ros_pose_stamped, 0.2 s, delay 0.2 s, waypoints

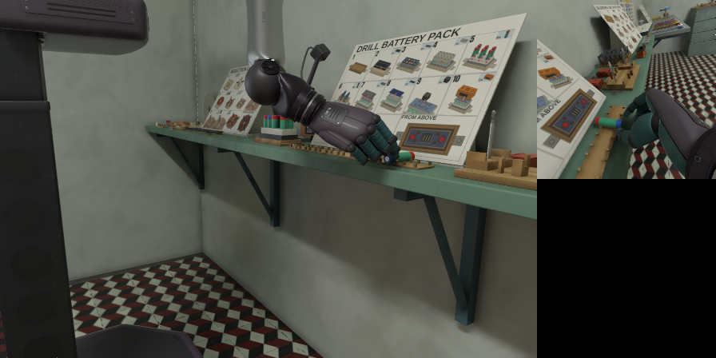R 446 -425 826, 77 -4 -64, -4 -100 2, 14, tips 15 27 124, 15 67 125, 7 43 74, -10 40 66, -21 39 60. Base. Camera -65 -871 907, 52 83 -19, 85 -53 0
pose: {position: {x: 0.4459, y: -0.4246, z: 0.8260}, orientation: {x: 0.906, y: -0.012, z: 0.423, w: 0.019}}
gripper: {position: 0.0136}
thumb: {thumb_x: 0.0154, thumb_y: 0.0267, thumb_z: 0.1243}
index: {index_x: 0.0150, index_y: 0.0675, index_z: 0.1255}
middle: {middle_x: 0.0065, middle_y: 0.0430, middle_z: 0.0743}
ring: {ring_x: -0.0098, ring_y: 0.0400, ring_z: 0.0658}
little: {little_x: -0.0210, little_y: 0.0390, little_z: 0.0595}
base: {forward: 0.0000, left: 0.0000, turn_left: 0.000}

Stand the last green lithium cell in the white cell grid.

pose: {position: {x: 0.4540, y: -0.4256, z: 0.8165}, orientation: {x: 0.906, y: -0.010, z: 0.423, w: 0.019}}
gripper: {position: 0.0119}
thumb: {thumb_x: 0.0149, thumb_y: 0.0292, thumb_z: 0.1243}
index: {index_x: 0.0149, index_y: 0.0648, index_z: 0.1255}
middle: {middle_x: 0.0064, middle_y: 0.0430, middle_z: 0.0737}
ring: {ring_x: -0.0099, ring_y: 0.0399, ring_z: 0.0657}
little: {little_x: -0.0211, little_y: 0.0391, little_z: 0.0593}
base: {forward: 0.0003, left: -0.0003, turn_left: 0.000}
